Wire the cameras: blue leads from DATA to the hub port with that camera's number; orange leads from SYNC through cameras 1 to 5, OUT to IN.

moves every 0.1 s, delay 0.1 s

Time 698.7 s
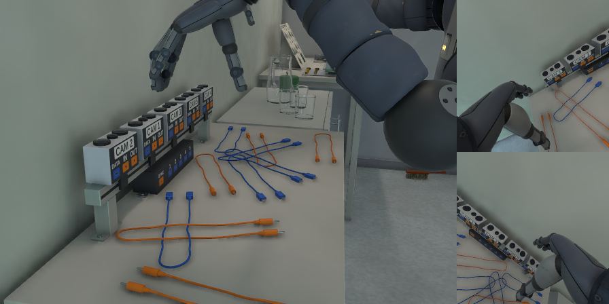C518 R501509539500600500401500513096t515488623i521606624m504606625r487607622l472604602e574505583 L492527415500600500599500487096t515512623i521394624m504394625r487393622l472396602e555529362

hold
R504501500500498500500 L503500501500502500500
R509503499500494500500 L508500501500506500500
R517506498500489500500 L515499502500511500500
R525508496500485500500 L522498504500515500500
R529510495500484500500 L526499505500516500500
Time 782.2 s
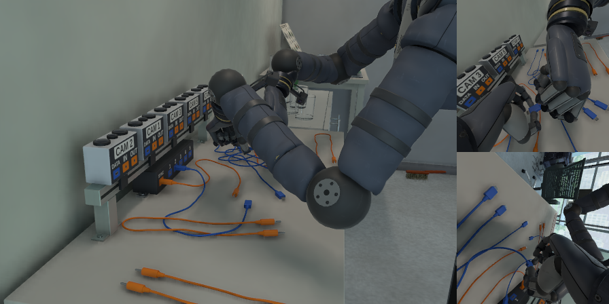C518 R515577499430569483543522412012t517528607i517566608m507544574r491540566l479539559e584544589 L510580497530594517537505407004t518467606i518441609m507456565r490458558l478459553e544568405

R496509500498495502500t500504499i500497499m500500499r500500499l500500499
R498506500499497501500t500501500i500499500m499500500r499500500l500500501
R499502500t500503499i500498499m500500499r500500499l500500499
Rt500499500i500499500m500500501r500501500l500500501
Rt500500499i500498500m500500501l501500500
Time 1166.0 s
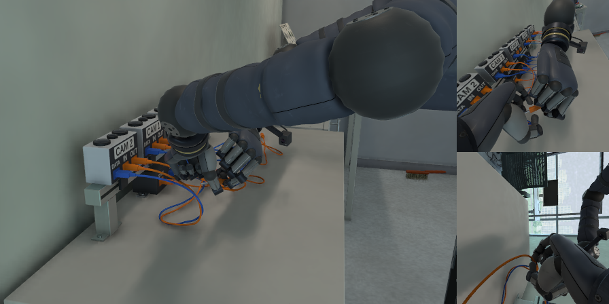C518 R499578439437570466536487408000t517537606i519553608m506544563r490541557l478541551e543535552 L495578438530594517536506407015t518475606i517432607m507457569r490458560l478459555e536512349

Rr500502499 Lm500500503l501502504
Lm500500502r500500502
Lr500500502l501501503
L498494499499500500500r500500502
L495484496499500501500
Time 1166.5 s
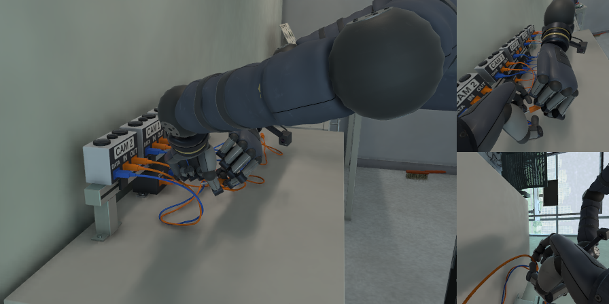C518 R499578439437570466536487408000t517537606i519553608m507545562r490543556l478542551e543535552 L495578438530594517536505407016t518475606i517431607m507456574r490458563l479461559e536512349

L492474492497500505500r500501501
L490468486495499508500r500501501
R503499506501503500500 L491472485494499509500
R506497516501506499500 L494483488494500508500r500501501
R506495531500510499500 L497492494496500506500
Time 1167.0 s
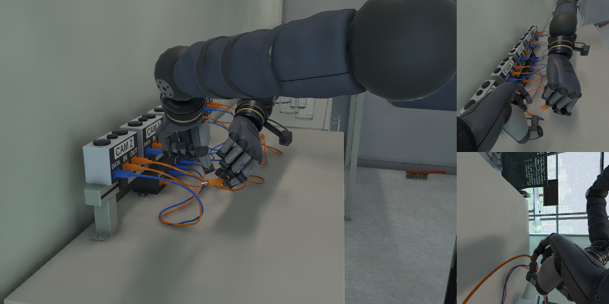C518 R500578441436570468534488407000t517537606i519553608m507545562r490543556l478542551e545538555 L491565432519598510537503407016t518475606i517431607m507456574r490459565l479461560e540506346

R503492545500513499500
R501491553500515499500
R499490555500515499500
R497491554500515499500
R494492554501515499500
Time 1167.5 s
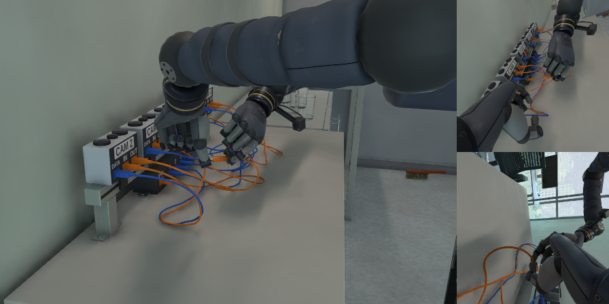C518 R501573467432572484510487401000t517537606i519553608m507545562r490543556l478542551e561543573 L490564431516598508537502407016t518475606i517431607m507456574r490460566l479461560e541506345

R492493554501515499500
R490494554500514499500
R487498551500514499500
R483501548500514499500
R482503536500511499500
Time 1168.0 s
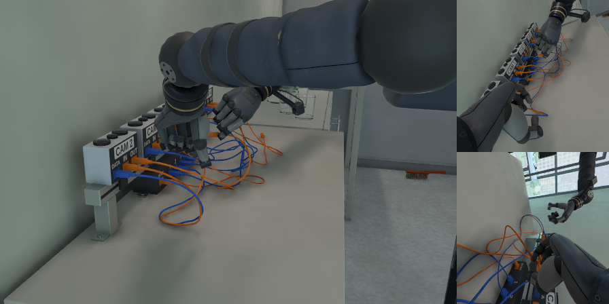C518 R495571496432573503483487402000t517537606i519553608m507545562r490543556l478542551e573540586 L490564431516598508537502407016t518475606i517431607m507456574r490460566l479461560e541506345

R485504521500507499500
R489504509
R493503504500502500500
R497502501
hold
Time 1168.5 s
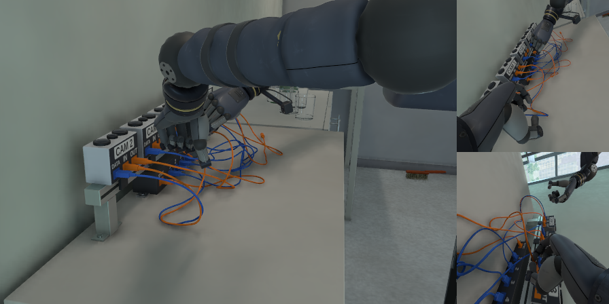C518 R489573505433574509473487405000t517537606i519553608m507545562r490543556l478542551e574539587 L490564431516598508537502407016t518475606i517431607m507456574r490460566l479461560e541506345

hold
hold
R495500502501499501500
R489500503
R487499503500499501500
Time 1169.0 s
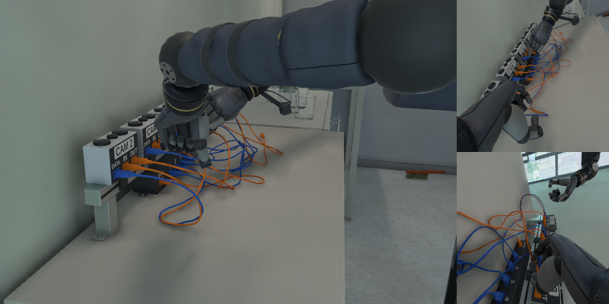C518 R486573505432573509474488404000t517537606i519553608m507545562r490543556l478542551e573539587 L490564431516598508537502407016t518475606i517431607m507456574r490460566l479461560e541506345

R489500502500499501500
R491500502
R492499502500499500500
hold
hold
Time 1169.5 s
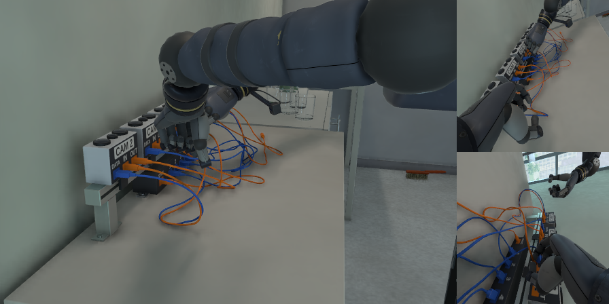C518 R482573506432573508475488404000t517537606i519553608m507545562r490543556l478542551e570537586 L490564431516598508537502407016t518475606i517431607m507456574r490460566l479461560e541506345

hold
R500500500
Rt501505498i501494497
R497500501t501507497i501493496
R494500502501499501500
R491500503
R490500503500500500500
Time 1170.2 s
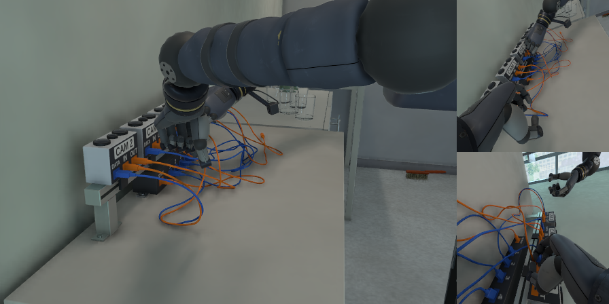C518 R480573507431572508476488404000t518537606i519553608m507545562r490543556l478542551e569536586 L490564431516598508537502407016t518475606i517431607m507456574r490460566l479461560e541506345

R489499504500501500500
R489499505
R488499506
R489500506500501501500
R491500506
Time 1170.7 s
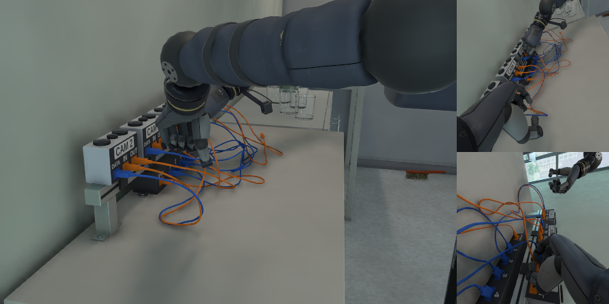C518 R477573507432573508476488404000t518537605i519553607m507545562r490543556l478542551e567535585 L490564431515598508537502407016t518475606i517431607m507456574r490460566l479461560e541506345

R491499506
hold
hold
R494499504
R498499503
R500500502500500500500
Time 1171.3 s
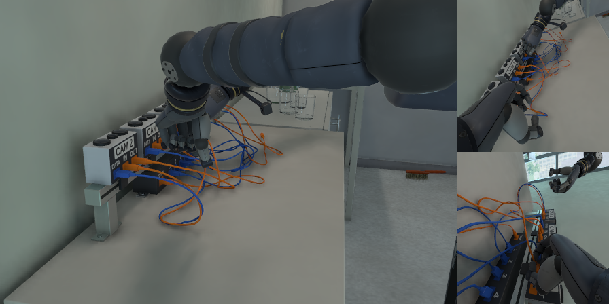C518 R477573507431572508476488404000t518537605i519553607m507545562r490543556l478542551e568535585 L490564431516598508537502407016t518475606i517431607m507456574r490460566l479461560e541506345

R502500500
hold
R501500500500500499500
Rt501504498i501497497m500500503r500499502l500499501
Rt501498500i500504499m500499506r500499503l501498506
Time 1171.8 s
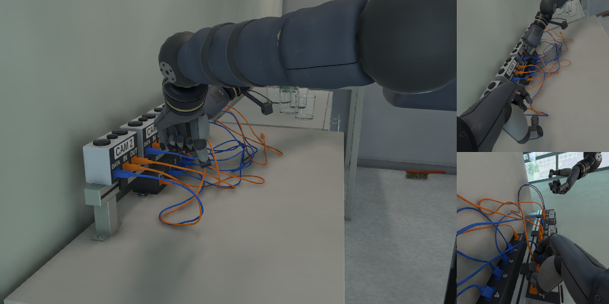C518 R477573507431572508476488404000t517537606i519553608m507545563r490543556l478541551e568535585 L490564431516598508537502407016t518475606i517431607m507456574r490460566l479461560e541506345

Rt500495502i499508500m500499509r500498508l501498505
Rt500494502i499508501m500499507r500499505
Rt500496501i499507501m500500505l500500502
Rt500499499r500500502
Rt500500499i499503500m500500502l500500502
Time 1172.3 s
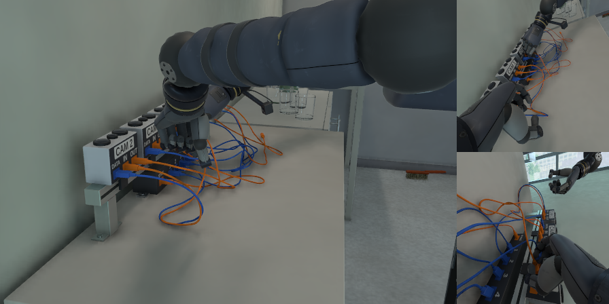C518 R477573507431572508476488404006t518532607i518562608m507543573r490541563l478539557e568535585 L490564431516598508537502407016t518475606i517431607m507456574r490460566l479461560e541506345

Rr500500502
Rl500500502
R501499500r500499501
R505494499
R510488497
R516482496i500499500r500500501l501500500
R520479495t500496500i500502500
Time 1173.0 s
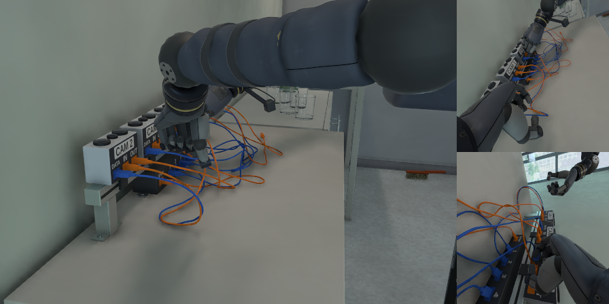C518 R480569506431572508476488404007t518532606i518564608m507543574r490540566l478539559e570534587 L490564431516598508537502407016t518475606i517431607m507456574r490460566l479461560e541506345

R518483496
R512489497
R506495498
hold
hold
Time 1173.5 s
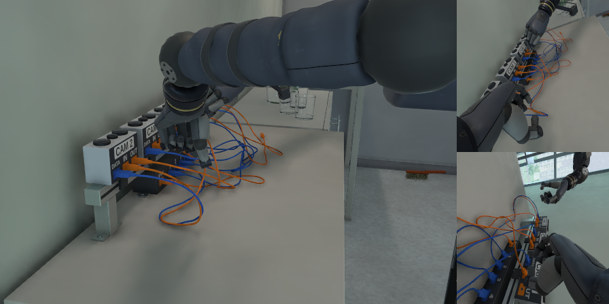C518 R487563505431572508476488404012t518528606i518566608m507543574r491540566l479539559e571534588 L490564431516598508537502407016t518475606i517431607m507456574r490460566l479461560e541506345

hold
R509495504499503497500t500501500 L504496507498504503500t500497500i500503500
R517491509498507494500t500503499i500497499m500500499r500500499 L509493516496509506500t499498500i500502500l500500499
R523489521497511490500t500502500i500498500m500501500r499500500 L516493529495513509500t500498500i500502500l500500499
R526490532496514487500i500498499m500500499r500500499 L521495539494516510500t500499500i500502500
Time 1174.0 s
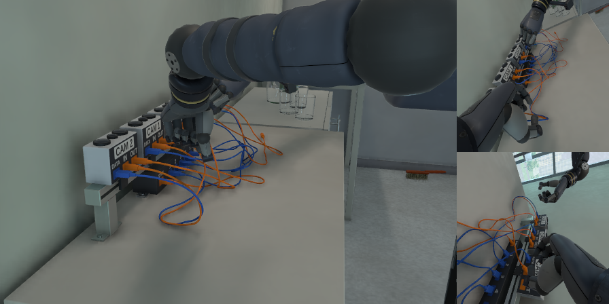C518 R493560509439578512466488407009t518530606i518564607m507543574r490540566l479539559e575532591 L493562437509600502526499403013t517473606i517434607m507456574r490460566l479461559e537507347

R525492540495516486500t500499500i500500501m500500501r499500500 L524496545494517511500i500501500l500500501e471506521
R523495544494516486500t500501499i501498499m499500500r500500499 L525498546495516511500t500499500i500502500l501500500
R521498546493516486500t500500501i500500501r500500501 L525499546496515511500i500499500l500500501
R521499546492515487500t500500501 L525499546497515511500i500499500
R520500546492515488500 L525499546498515511500t500501500
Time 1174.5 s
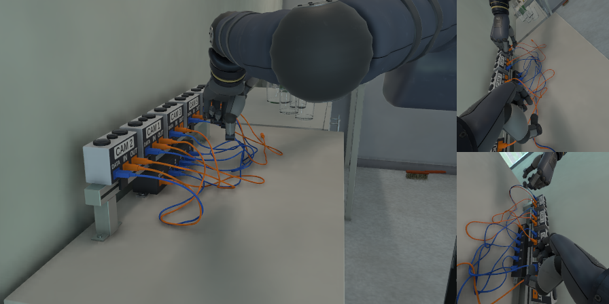C518 R506558533465592516438490422009t518530607i518564608m506543574r490540566l479539559e592523602 L505561461487599493497493400011t517471606i517434607m507456574r490460566l479461560e521512362

R519502547491515489500 L525500545499515511500
R517505548490516489500 L525500545499515511500
R517506549490516490500 L525500545499515511500e473507550
R517508548490515491500 L525501545500516511500e477505552
R516510548489515492500 L525501544501516511500
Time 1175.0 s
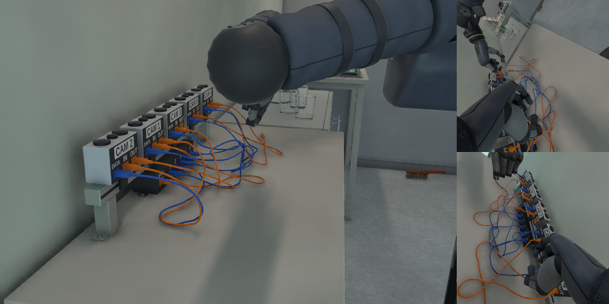C518 R517561558486599506417492444009t518530607i518564608m506543574r490540567l479539559e613512607 L517561486466594498471487405012t517472606i517434607m507456574r490460566l478461560e506517388

R516513548488516492500 L525501544501515511500
R516515548488516493500 L524501544502515511500
R515519546487515494500 L524501544503516511500
R515523545487515494500 L524502543503516510500
R514529542487515495500 L523502542503516510500
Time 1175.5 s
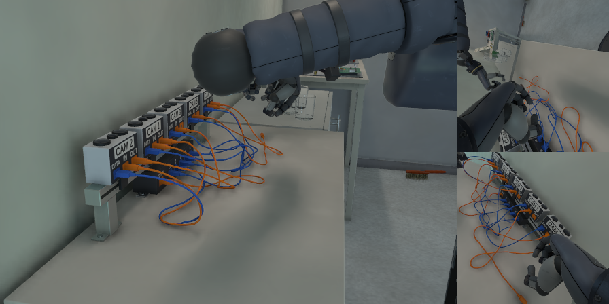C518 R525570582498599484404494472009t518530607i518564608m506543574r490540567l479539559e625504607 L530562510449585513448482416012t517472606i517434607m507456574r490460566l478461560e501520416

R512534538488515497500 L523501541504517510500
R509540530489513498500 L522501539505517510500
R507543521491511498500 L520501534506516510500
R504536512494507499500 L514501524505514508500
R502525505497504499500 L508501514504511505500
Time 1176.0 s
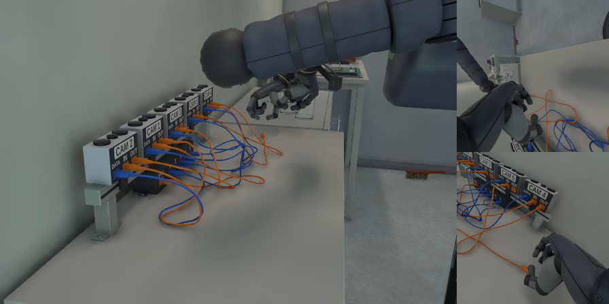C518 R530590596497594467400495494009t518530607i518564608m506543574r490540567l479539559e624509606 L540562530442573535430476433012t517472606i517434607m507456574r490460566l478461560e503520435

R500512500499502500500 L503500505502506503500e499495503
R500504498 L501500500
R500500499500500500500
hold
hold
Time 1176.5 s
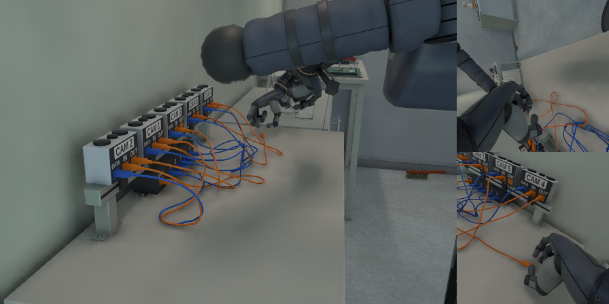C518 R530593596497594465400495496009t518530607i518564608m506543574r490540567l479539559e624511606 L541562532442571539427476436012t517472606i517434607m507456574r490460566l478461560e503519436

R500504500
R500510499e496503500
R499515499500499500500e493506500
R499517500
R500515500
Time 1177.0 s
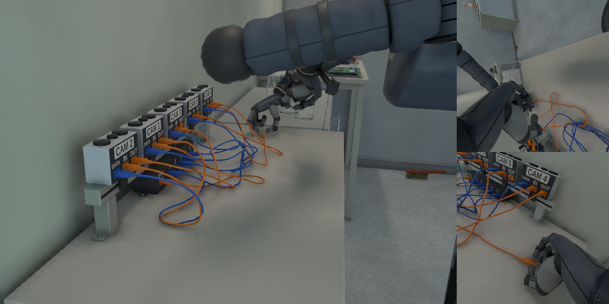C518 R530599596497594465400495495009t518530607i518564608m506543574r490540567l479539559e621514606 L541562532442571539427476436012t517472606i517434607m507456574r490460566l478461560e503519436

R500510500
R500505500i500500499
hold
Rt499504501i501495500
Ri500495500
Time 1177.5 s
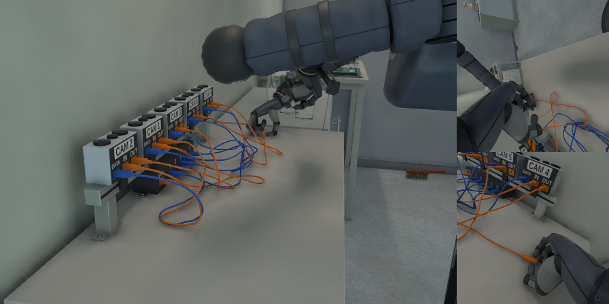C518 R530601596497594466400495495007t519531605i518563608m506543574r490540567l479539559e621515606 L541562532442571540427476436012t517472606i517434607m507456574r490460566l478461560e503519436

Ri500495500
R500504499i500495500
Rt498501501i500495500
Rt498498500i500499499r500500499
Rt499501499i500498498m501500499r500500498l500500499
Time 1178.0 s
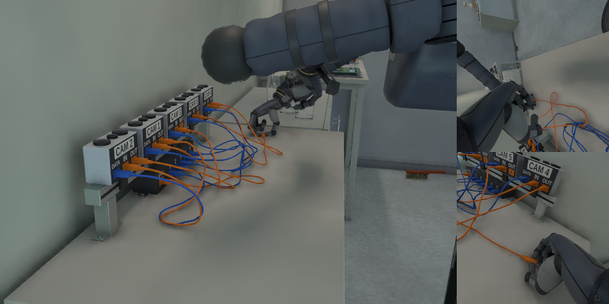C518 R530601596497594466400495495002t519534605i518558608m506543574r490540566l479539559e621515606 L541562531442571539427476436012t517472606i517434607m507456574r490460566l478461560e503519436

Rt500504498i501495497m501500497r500500497l500500497
Rt500505499r500500497
Rt500505499i501494498m500500497r500500497l501500497
Ri501494498m500500497r500500497
Rm500500497r500500497l501501498
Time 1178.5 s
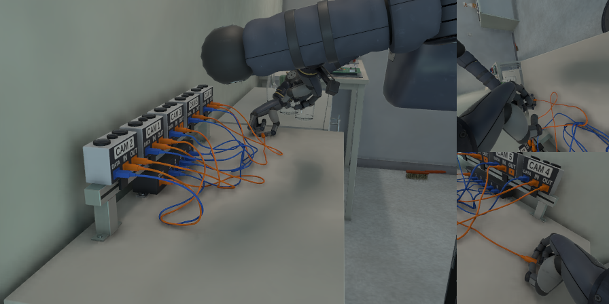C518 R530601596497594466400495495000t519535605i519557607m507543569r490540562l479539555e620515606 L541562532442571539427476436012t517472606i517434607m507456574r490460566l478461560e503519436

Ri501494497m500500497r500500497l500500498
R500497498500499500500
R501485496500497500500m500500497r500501497l500500498 L500502501
R501471487500494500500i501495498m500500497l500501498 L500504500
R502461473500490500500t500502499i501497499 L500505499
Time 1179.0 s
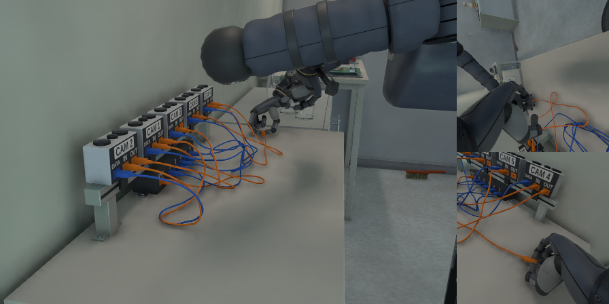C518 R530595594498594465401495491000t518535605i519557607m507543565r490541558l479540552e622512606 L541563532442571539427476436012t517472606i517434607m507456574r490460566l478461560e503520436

R503461461500487500500t500502500m500501499r499502500l500501500 L500506499
R503468453500485500500m500501500 L500506499
R503476449499484500500t500504499i500496498r500502500 L500507500
R504482448499484500500t500505498i500495498m500501500r500501499l500501499 L500507500
R504486446500484500500t501506497i501495497m500501499 L500506500
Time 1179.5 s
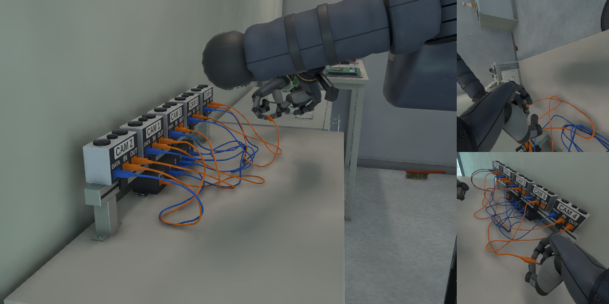C518 R532580570507594466407495465001t518535606i518557608m507545564r490543557l478541552e624508607 L541566532442571539427476436012t517472606i517434607m507456574r490460566l478461560e503522435

R504490444500484500500t501505498i501495498r500500499 L500506500
R503494445499484499500t501502499i501498499 L500506500
R503497448499483499500i500498499m500499501r500500501l501499501e478515500 L500506500
R503501458500485500500m500499502 L499505500
R502505471500489500500 L500504499
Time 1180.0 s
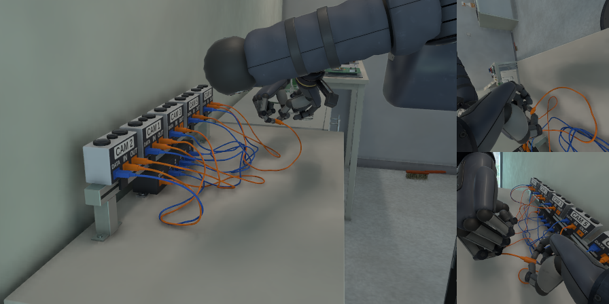C518 R535577543517594470421495439001t519534606i518557608m507544564r490543557l479541552e614515606 L541569532442571539427476436012t517472606i517434607m507456574r490460566l478461560e504524435

R502506484499493500500m500500502r500499501l500500501
R501503494 L501501500
hold
hold
hold
L499502501
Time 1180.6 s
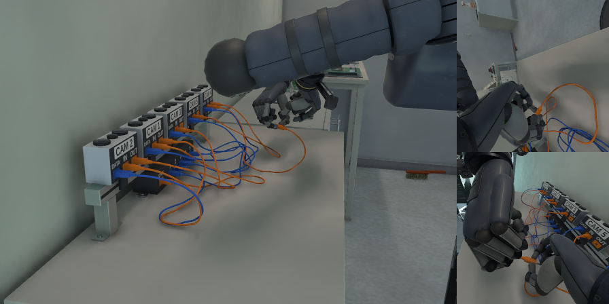C518 R535578539519594471425495434001t519535606i518557608m507544566r490542558l478541553e611518606 L541570532442571539427476436012t517472606i517434607m507456574r490460566l478461560e504524435

L498506502501499500500
L498510504501499501500
L497512505501499501500
L497513505502499501500
L497512504t500497500i500503500
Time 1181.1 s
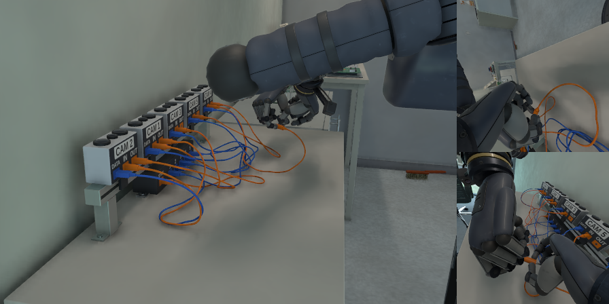C518 R535578539519594471425495434001t519535606i518557608m507544566r490542558l478541553e611518606 L540574534440570540428476434012t517472606i517434607m507456574r490460566l478461560e506528435

L497509503501500501500t500498500i500502500l500500499
L498506503t500498500i500502500
Li500502500
L500501500i500501500
Lt500499499i500502499
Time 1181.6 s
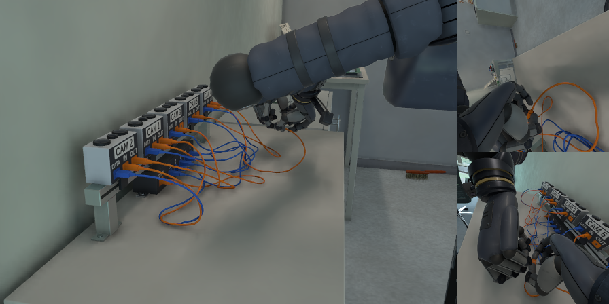C518 R535578539519594471425495434001t519535606i518557608m507544566r490542558l478541553e611518606 L539578535440569540429476434008t517470606i518437608m507456574r490460566l478461559e506530435

Lt500500501i500499500l501500500
Lt500497501i500503501
Lt500499500i500501500
Lt501496498i501504498m500500497r500500498l500500498
L499499501t500500499i500501500m499500500r500500501l500500501
Lt500499499i500503499m499500500r500500499l500500499
L500500500t500500501i500500501m500500502r500500501l500500501
Li500501500m500500501
L500500500i500500501
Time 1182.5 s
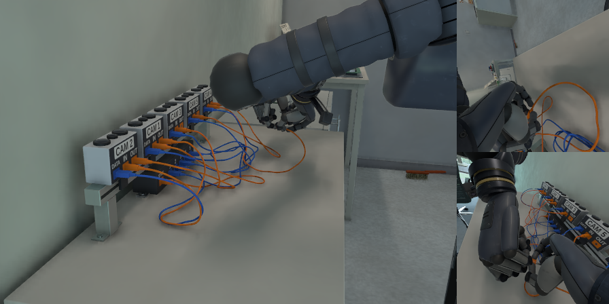C518 R535578539519594471425495434001t519535606i518557608m507544566r490542558l478541553e611518606 L538578535440569540429476434003t518466606i518440608m506457574r490460566l479461559e506530435

L499499501t500498499i500502499
Lt500497500i500503500
L499500501t500496500i501505500
Lt500497501
Li501505500
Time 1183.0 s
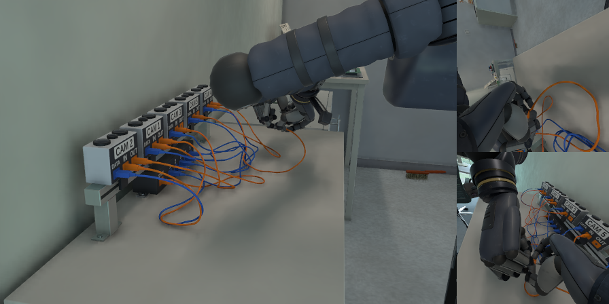C518 R535578539519594471425495434001t519535606i518557608m507544566r490542558l478541553e611518606 L538578536440569540429476434000t518463606i519444608m506457574r490460566l479461559e506530435

Lt500501499i500501499
Lt500498498i500504498m500500498r500500498l500500498
Lt500495497i500505497m500500497r500500497l501500497
Li501505498m500500497r500500497
Lm500500497r500500497l501499497
